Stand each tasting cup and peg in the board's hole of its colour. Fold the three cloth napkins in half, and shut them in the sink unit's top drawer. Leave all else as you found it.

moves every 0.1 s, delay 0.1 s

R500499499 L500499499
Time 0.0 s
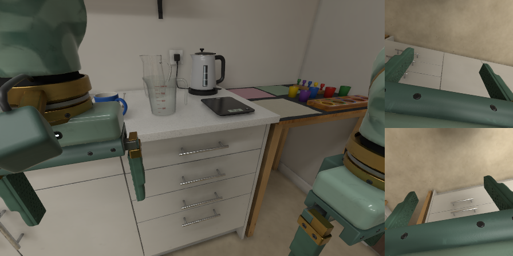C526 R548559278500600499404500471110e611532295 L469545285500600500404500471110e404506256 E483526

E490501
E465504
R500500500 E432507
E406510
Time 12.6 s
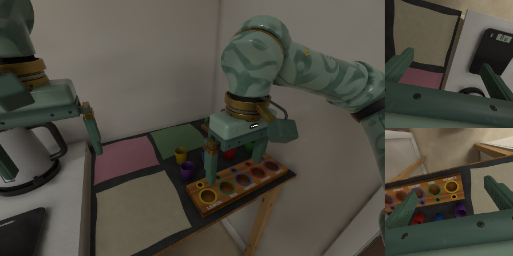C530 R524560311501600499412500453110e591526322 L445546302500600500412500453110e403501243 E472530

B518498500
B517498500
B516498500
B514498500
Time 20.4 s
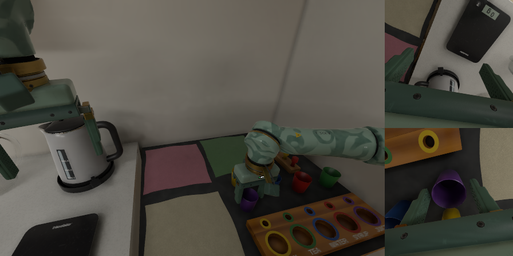C530 R545608330500600500403500476066e612546308 L445546302500600500412500453110e403501243 E472530

hold
R500499499500500500496
hold
R500499499500500500496
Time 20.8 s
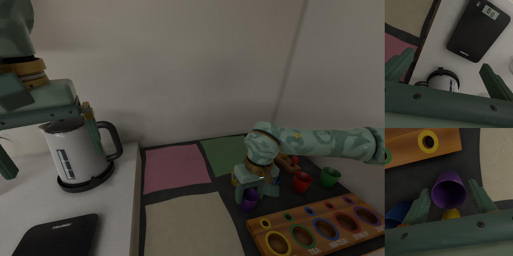C530 R545608330500600500403500476062e612546308 L445546302500600500412500453110e403501243 E472530

hold
R500500500500500500496
hold
R500500500500500500496
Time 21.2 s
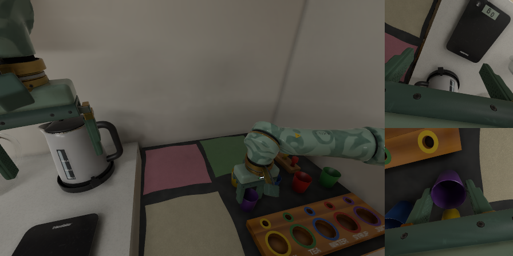C530 R545608330500600500403500476054e612546308 L445546302500600500412500453110e403501243 E472530

hold
R500499499500500500496
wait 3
R501493500
R501485500
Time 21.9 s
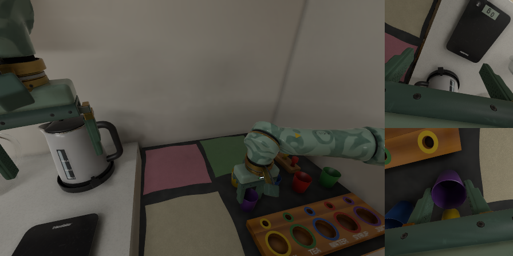C530 R545608330500600500403500476051e612546308 L445546302500600500412500453110e403501243 E472530

R502476499
R505471497
R513474495
R523480492
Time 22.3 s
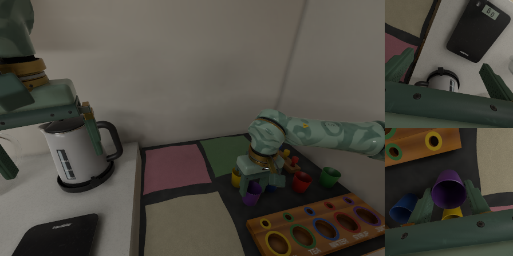C530 R547597329500600500403500476051e615543304 L445546302500600500412500453110e403501243 E472530

R529488490
R531494489
R532496489
R532497489
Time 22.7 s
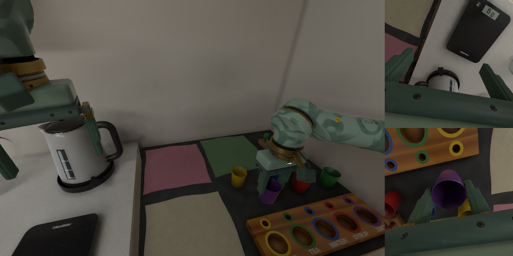C530 R559592325500600500403500476051e624543291 L445546302500600500412500453110e403501243 E472530

R528498491
R524499493
R522501494e509488475
R524501494e507466471
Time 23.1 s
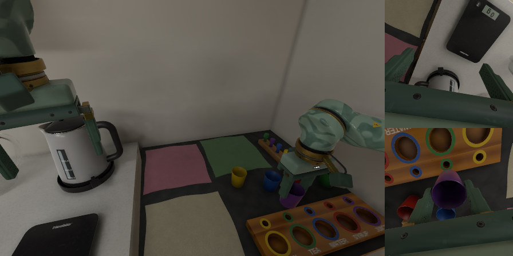C530 R570592322500600500403500476051e629543281 L445546302500600500412500453110e403501243 E472530

R527501494500501500500e502450469
R524500496e495445475
R518500498e489447484
R515501497e479439492
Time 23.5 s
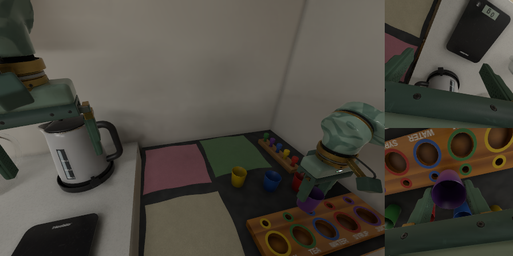C530 R581592320500600500403500476051e630524269 L445546302500600500412500453110e403500243 E472530

R512500499e467432501
R506499501501500500500e473455505
hold
hold
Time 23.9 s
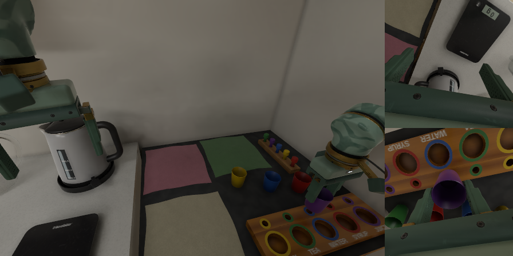C530 R585592320501600501403501476051e619500269 L445547302500600500412500453110e403501243 E472530

hold
hold
hold
R502500500500503500500
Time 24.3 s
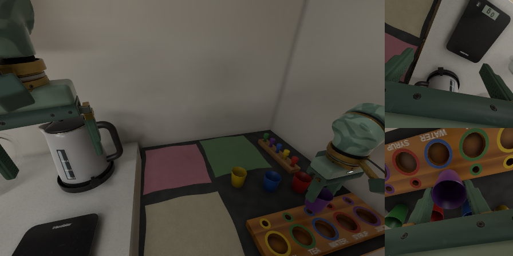C530 R585592320500600501403501476051e618500268 L445546302500600500412500453110e403501243 E472530

R506500499500506500500
R510500499500511500500
R512500499499514500500
R512500499499516500500
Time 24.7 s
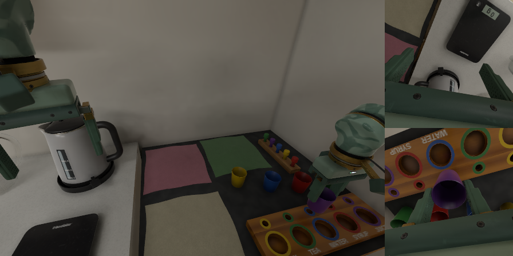C530 R588593320500600501401501486051e619499267 L445546302500600500412500453110e403501243 E472530

R513500499500516500500
R513500499500515500500
R513500499500516500500
R513500499500516500500
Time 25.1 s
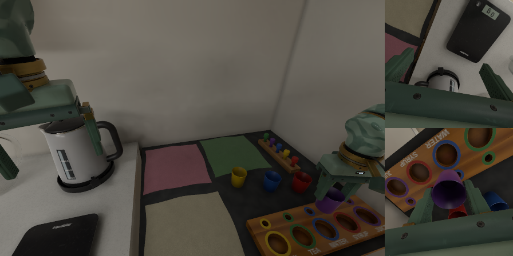C530 R593593320500600500400500510051e619499265 L445546302500600500412500453110e403501243 E472530

R513500499500516500500
R513500499500516500500
R512500499500515500500
R512500499500515500500
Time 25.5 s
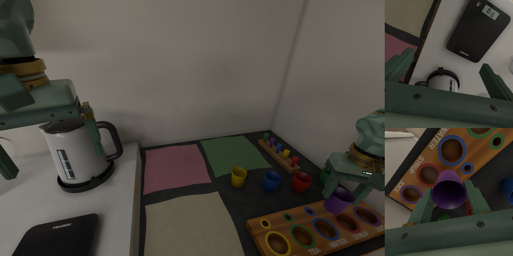C530 R599593320500600500406500534051e619499263 L445546302500600500412500453110e403501243 E472530

R512500499500516500500
R512501499500516500500
R513501499500516500500
R515501499500516499500
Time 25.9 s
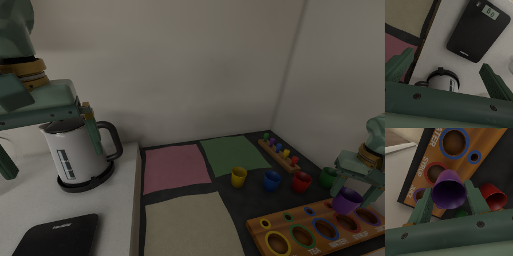C530 R604593320500600500417500556051e619498262 L445546302500600500412500453110e403501243 E472530

R516501499500515499500
R518501500500515500500
R519502500500516500500
R518502499500516500500
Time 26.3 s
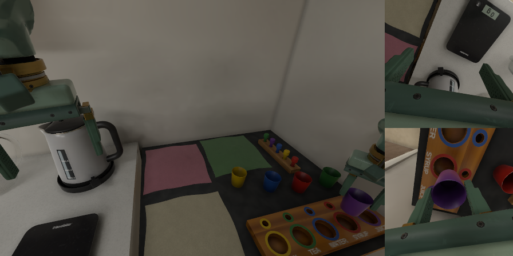C530 R612594320500600500436500577051e619499261 L445546302500600500412500453110e403501243 E472530

R518502499500516500500
R518502500500516499500
R518502500500515499500
R517502499500514500500
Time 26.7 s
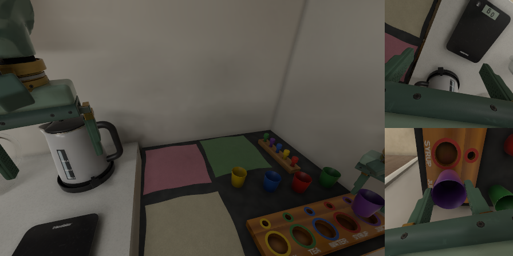C530 R619595320500600500454500589051e620499261 L445546302500600500412500453110e403501243 E472530

R515502500500513500500
R512502500500510500500
R508501500500507500500
hold
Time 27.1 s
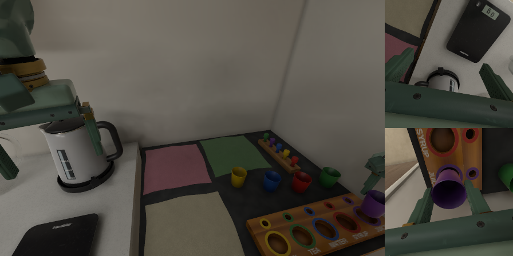C530 R626596320500600500472500596051e620501262 L445546302500600500412500453110e403501243 E472530

hold
R500499499
hold
hold
R500502500
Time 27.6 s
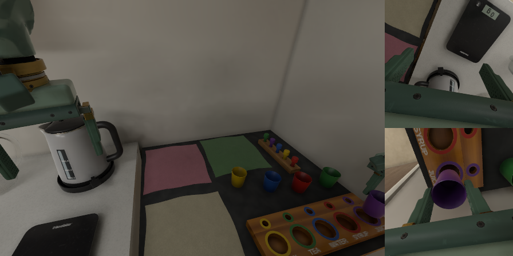C530 R627596320500600500475500597051e620501262 L445546302500600500412500453110e403501243 E472530

R501504500500501500500
R501505500
R501505500
R500504500
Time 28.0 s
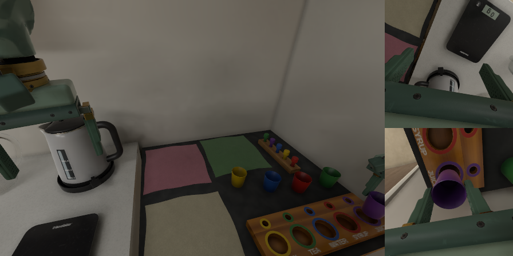C530 R627598320500600500476500597051e621501262 L445546302500600500412500453110e403501243 E472530

R500504500
R500505499
R500505499
R500504500
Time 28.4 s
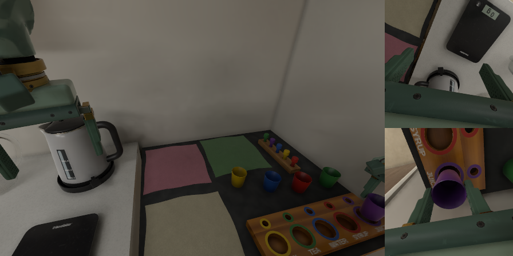C530 R627601320500600500476500597051e621503263 L445546302500600500412500453110e403501243 E472530

R500504500
R500504499
R500505499
R500505500
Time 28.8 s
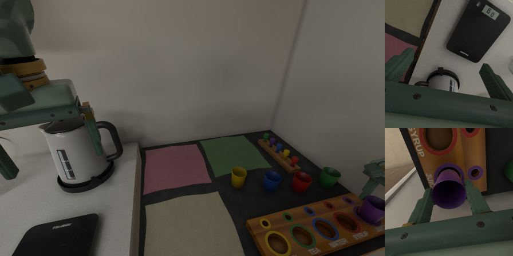C530 R627602320500600500476500597051e622503264 L445546302500600500412500453110e403501243 E472530

R500504500
R500503500
R500502500
R500501499
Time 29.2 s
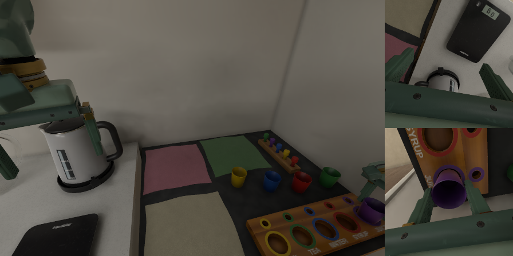C530 R627605320500600500476500597051e622504265 L445546302500600500412500453110e403501243 E472530

R500502499
hold
R500499500
hold
hold
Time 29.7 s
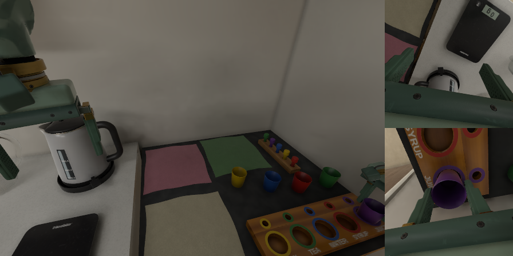C530 R627605320500600500476500597050e622505265 L445546302500600500412500453110e403501243 E472530

hold
hold
hold
R500500499500500500513
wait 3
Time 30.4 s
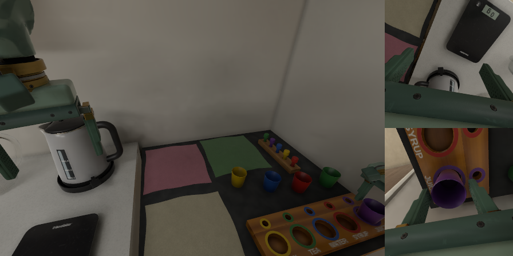C530 R627605320500600500476500597063e622505265 L445546302500600500412500453110e403501243 E472530

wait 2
R500494500
R500486500501500499503
R500478501501500498500
R500474504501500497500
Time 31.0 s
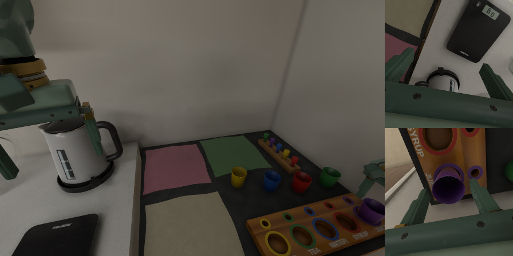C530 R627601320501600501476500597066e622503264 L445546302500600500412500453110e403501243 E472530

R499478513501500496500
R498485523501500495500
R498493528501500494500
R498498530502500494503
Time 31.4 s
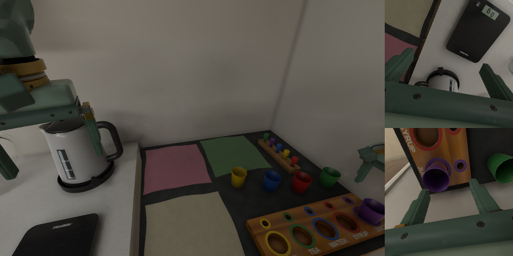C530 R627593328508600502476500597066e619499266 L445546302500600500412500453110e403501243 E472530

R497499530502500495500
R497499530502500495500
R498501530502500494500
R498503530502500494500
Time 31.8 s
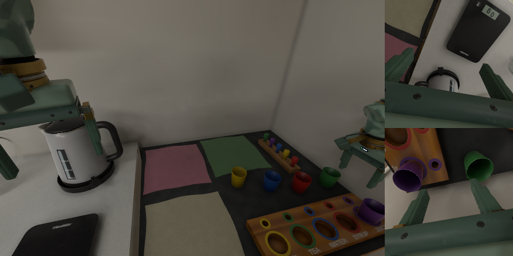C530 R625593341516599504476500597069e617501276 L445546302500600500412500453110e403501243 E472530

R497507527
R497510523
R498509516
R499506510
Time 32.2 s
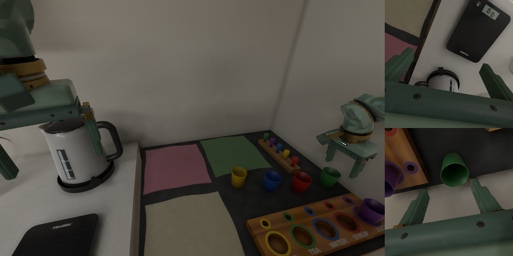C530 R624596353520598505476500597069e616506287 L445546302500600500412500453110e403501243 E472530

R499502504
R500501500
hold
hold
R500503500
